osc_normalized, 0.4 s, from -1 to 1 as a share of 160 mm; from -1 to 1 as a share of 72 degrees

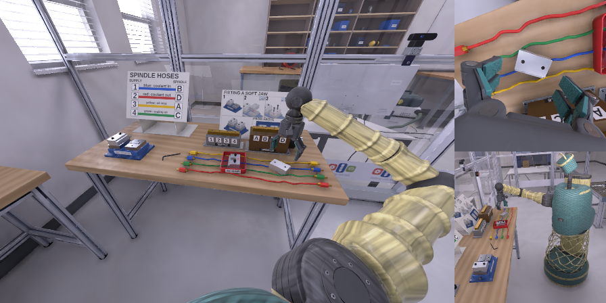R 359 -627 99, 0 0 -100, 99 10 0, 102. Base. Head -42 34. Camera 116 -60 481, 62 -55 -56, -67 -74 0

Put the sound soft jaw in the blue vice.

[0.016, 0.034, -0.170, 0.000, 0.000, 0.000, -0.71, 0.000, 0.000, 0.000, 0.000, 0.000]
